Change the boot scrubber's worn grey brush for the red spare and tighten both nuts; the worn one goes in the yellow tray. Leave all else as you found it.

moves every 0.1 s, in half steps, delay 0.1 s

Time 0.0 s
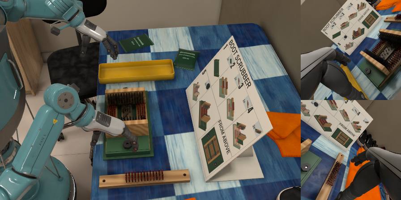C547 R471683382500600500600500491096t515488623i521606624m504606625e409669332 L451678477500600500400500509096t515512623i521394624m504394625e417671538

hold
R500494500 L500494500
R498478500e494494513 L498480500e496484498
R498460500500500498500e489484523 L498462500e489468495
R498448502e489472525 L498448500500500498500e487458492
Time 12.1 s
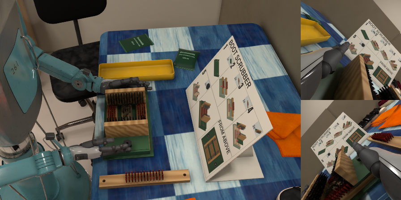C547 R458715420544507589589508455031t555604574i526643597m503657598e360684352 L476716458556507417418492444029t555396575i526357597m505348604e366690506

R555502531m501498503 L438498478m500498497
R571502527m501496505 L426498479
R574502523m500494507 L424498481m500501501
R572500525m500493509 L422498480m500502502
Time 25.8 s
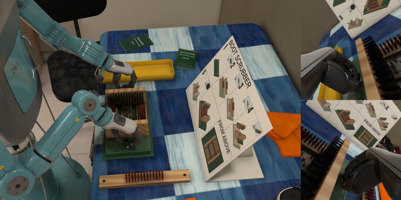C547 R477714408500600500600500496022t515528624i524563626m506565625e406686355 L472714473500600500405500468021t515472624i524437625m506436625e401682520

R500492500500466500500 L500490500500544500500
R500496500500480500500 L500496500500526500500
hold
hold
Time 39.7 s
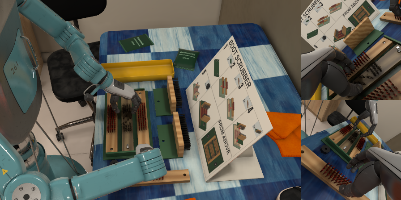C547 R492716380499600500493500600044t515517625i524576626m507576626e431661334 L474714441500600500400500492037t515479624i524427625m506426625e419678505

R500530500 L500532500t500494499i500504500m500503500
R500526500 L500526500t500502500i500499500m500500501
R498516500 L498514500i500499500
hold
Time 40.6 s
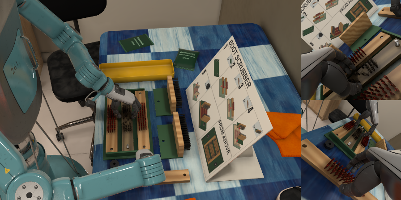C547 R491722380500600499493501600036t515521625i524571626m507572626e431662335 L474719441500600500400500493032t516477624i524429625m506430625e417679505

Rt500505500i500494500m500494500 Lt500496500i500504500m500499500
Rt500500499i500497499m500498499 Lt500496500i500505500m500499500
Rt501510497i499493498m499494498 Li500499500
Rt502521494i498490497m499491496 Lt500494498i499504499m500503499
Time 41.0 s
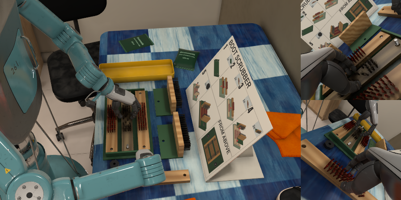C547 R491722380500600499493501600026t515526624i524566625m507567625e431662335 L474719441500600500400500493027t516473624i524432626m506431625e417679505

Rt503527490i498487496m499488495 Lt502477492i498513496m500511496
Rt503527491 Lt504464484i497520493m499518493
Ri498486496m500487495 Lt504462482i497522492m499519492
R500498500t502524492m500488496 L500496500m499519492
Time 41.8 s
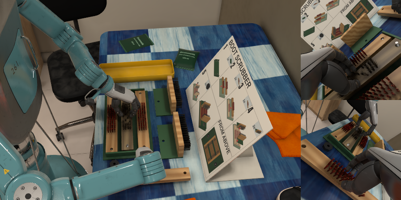C547 R492715380500600499493501600024t515528624i524566625m506566625e431660333 L474715441500600500400500493023t515471624i523433625m506433624e418678505

R495430526500520500500t501514496 L502440514500510500500t503475491i498514496m500512496
R490444551500536500500 L504442533500522500500t502476492i498513496m500511496
R483466571500550500500 L509464561500540500500t502478492m500510496
R483484576500556500500 L510488584500554500500t502479493i499512497
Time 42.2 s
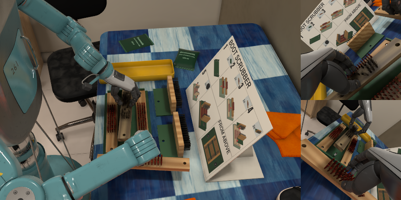C547 R490703389500600498516502599024t515528624i524566625m506567625e429659329 L475704448500600500400500509023t516471624i524433625m506433625e420674515

R482496580502558500500 L511498596500560500500t502480494m499510497
R482496580502560500500t501516496i499491498m500492497 L510500598500562500500
R482498580500560500500 L511502596500564502500
R482500580500560500500 L511502596500564502500
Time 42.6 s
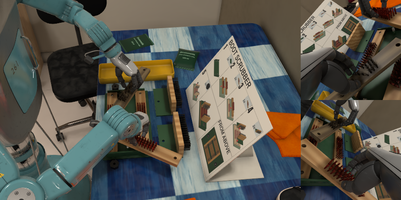C547 R486703406499600498556502583024t515527624i524566626m506567625e427665334 L477704468500600501415499552023t515472624i524434625m506433625e415662539

R482502580502560498500 L512504598500562500500i498510497m500508497
R482506580500560498500t502514496m500493497 L512506598498560500500
R482510578500560498500 L512508598498560502500t502480494
R484510579500560500500t502513497i499493498m500494498 L514510598500562500500
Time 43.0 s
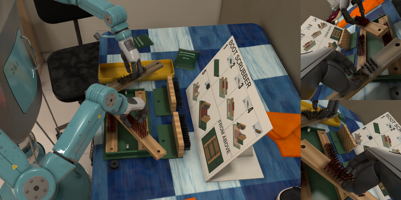C547 R482704424500600499586501551024t515527624i524566626m507566625e426675351 L480705488499600501446499584023t515472624i523434625m506433625e411651551

R485510577500558500500t501513497 L513512594500562500500
R483510574498556500500 L510510588500560500500
R487508559498544500500 L508506569500548500500
R491506539498530500500 L506504547500534500500
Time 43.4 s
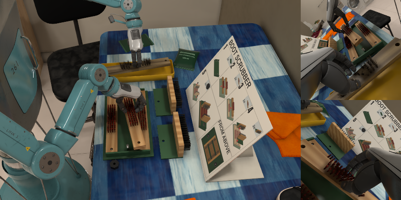C547 R479706439499600500599501514025t515527624i524566626m507566625e424680373 L482708507500600500484500599023t515472624i523434625m506433625e415649550

R496504518500516498500 L501502522500518500500
R497502506 L499500506
hold
hold
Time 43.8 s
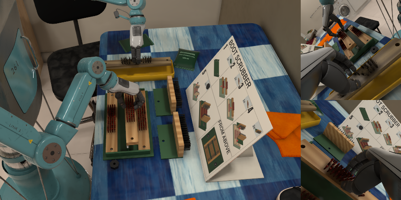C547 R479707441500600500600500507025t515527624i524566626m507566625e424681376 L482708510500600500492500600023t515472624i523434625m506433625e416649549

hold
hold
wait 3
R492504499 L496514498
R486508498500502500500 L493528495500502498500
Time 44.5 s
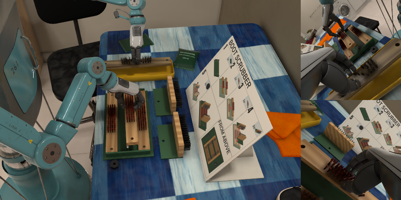C547 R478707441500600500600500507025t515527624i524566626m507566625e423681376 L482708510500600500492500600023t515472624i523434625m506433625e416649549

R482510498 L493532495
R484510498500502500500 L496528498
R488512499500502500500 L500524500
R494512499 L502520500
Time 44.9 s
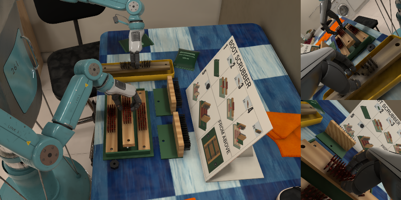C547 R475709441500600500600500506025t515527624i524566626m507566625e421683375 L481715509501600500493500600023t515472624i523434625m506433625e415652548

R498508500 L500512500
R498506500
R498502498 L500500500t501479493
R500500498 L500500500
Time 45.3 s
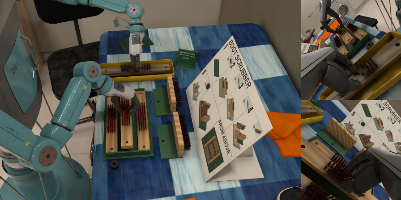C547 R474711441500600500600500505025t515527624i524566626m507566625e420683375 L481717509501600500493500600023t515472624i523434625m506433625e416652547

R504500498
R504502500 Li499511497m500510496
R502500502
R500500504 Lt502478493
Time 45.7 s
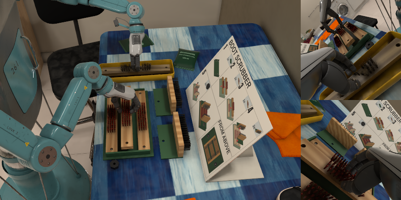C547 R475711440500600500600500505025t515527624i524566626m507566625e420683375 L481717509501600500493500600023t515472624i523434625m506433625e416652547

R498500502
R496500500
R498504498
R500508498
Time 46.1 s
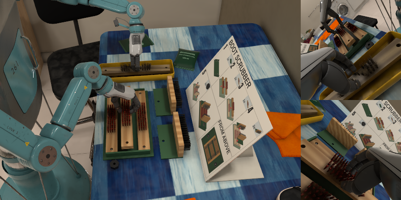C547 R475712441500600500600500505025t515527624i524566626m507566625e420683375 L481717509501600500493500600023t515472624i524434625m507433625e416652547

R500508500
hold
R500500500t502513496
hold
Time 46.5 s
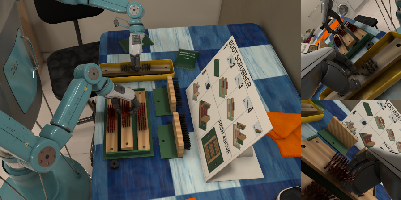C547 R475713441500600500600500505025t515527624i524566626m507566625e419683375 L481717509501600500493500600023t515472624i524434625m507433625e416652547

L500500500
R500504500t502515496i498492498 L500506500
R500510500t502518495i498491497m499492497 L500514500
R498510500 L500516500
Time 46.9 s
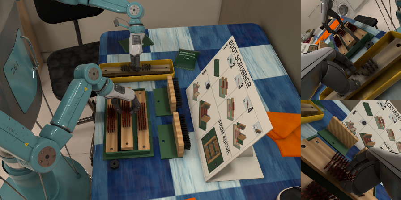C547 R475714441500600500600500506024t515527624i524566626m507566625e419683375 L481718509501600500493500600023t515472624i524434625m507433625e416653547

R496504500t503519495i499490497 L500514500
R498500498m500491497
R500502498t503520494 Lt503479493
R502502498t503519494
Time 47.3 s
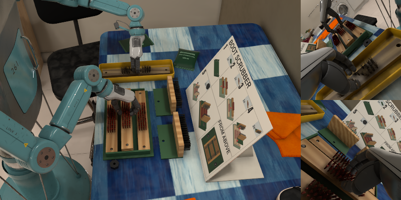C547 R475715440500600500600500506024t515528624i524566625m506566625e419684375 L481721509501600500493500600023t515472624i524434625m507433625e416654546

R502502500t502518495m499492497 L500500500
R502502502t502517495i498491497
Rt502516495
R500502502i499491498
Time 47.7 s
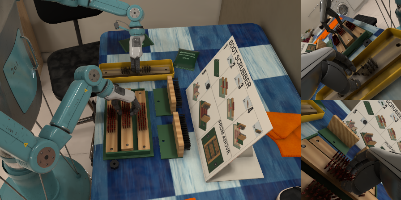C547 R475715441500600500600500506024t515527624i524566625m506566625e419684375 L481721509501600500493500600023t515472624i524434625m507433625e416654546

R498502502t503518495
R498506500t503521494i499490497m500491497
R498512500i498489497
R500520500
R500520500t503520494i499490497
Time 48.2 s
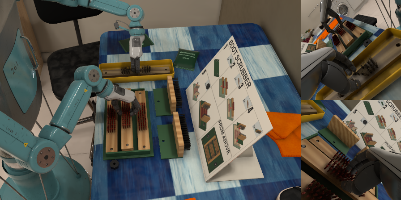C547 R475716441500600500600500506024t515528624i524566625m506566625e418684375 L481721509501600500493500600023t516472624i524434625m507433625e416654546

R500514498t503518495m500491497
R500510500t502517495i499491497m500492497
R500506500t502516495
R500502500t502516496
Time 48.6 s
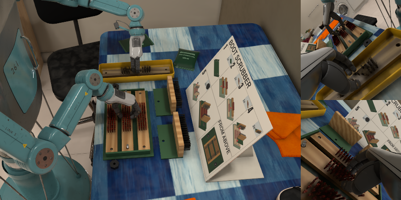C547 R475719441500600500600500506024t515527624i524566625m507566625e418684374 L481721509501600500493500600023t516472624i524434625m507433625e416654546

Ri499491498
Rt502518495
Rt502514496i499493498m499494498 Lt502483495i499508498m499507497
R500502500t500505499i499498499m500498499 Lt501494499i500503499m500503499
Rt500499500i500501500m500501500 Lt500501500i500499500m500499500
Rt500499500i500501500m500501500 Lt500501500i500499500m500499500
Rt500498500i500502500m500502500 Lt500502500i500498500m500498500
Rt500498500i500502500m500502500 Lt500502500i500498500m500498500
Rt500498500i500502500m500503500 Lt500506500i500495500m500495500
Lt500506500i500495500
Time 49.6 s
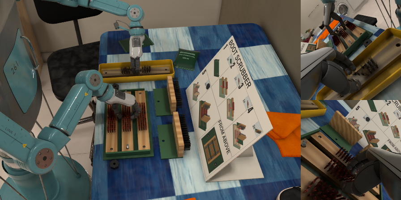C547 R475720441500600500600500505030t515524624i524569625m507569625e417684374 L481721509501600500493500600032t515476624i524429625m507429625e416654546

L500502500
Rm500502500
R500496500m500503500 L500498500m500499500
R500482500 L500480500e501486510
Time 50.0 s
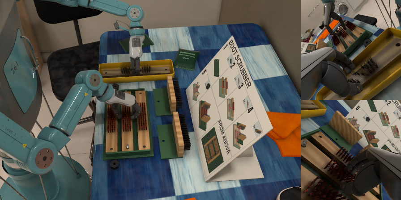C547 R474719441500600500600500505032t515523624i524570625m507570625e417684374 L481721509501600500493500600039t515481624i524426625m507426625e416654546

R500466500 L500464500
R498460500m500500501 L500460500
R498464500i500501500m500499500 L500466500
R500478502 L500480500
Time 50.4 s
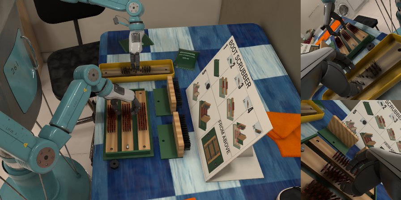C547 R474712440500600500600500505033t515523624i524570625m507572625e419684375 L481713509501600500493500600040t515481624i524426625m507426625e415650549

Rm500499500
hold
L500500500
R502500498t500497500i500503500m500503500 L502498498500498500500t500503500i500497500m500497500
R513494495t500491500i500509500m500508500 L512492487500486500500t500505500i500495500m500495500
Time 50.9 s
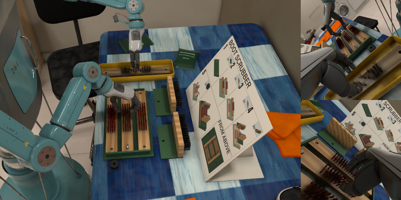C547 R474711441500600500600500505033t515523624i524571625m507571625e419683375 L481712509501600500493500600040t515481624i524426625m507426625e415650549

R527488489m500508500 L525482473500472500500
R543480481 L539474458500456500500
R555476476500498500500e536478488 L548468449500444500500
R566476474e540474487 L553470446500440500500
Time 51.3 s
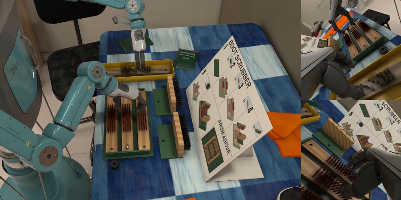C547 R481708438500600500600500506050t515515624i524579625m507579625e424681374 L487708502500600501469499595049t515485624i524421625m507421625e417649548

R570480470 L553474444498438500500
R572484470 L551484444498438500500
R572488470 L553490444500438498500
R572494470 L553498444500438498500
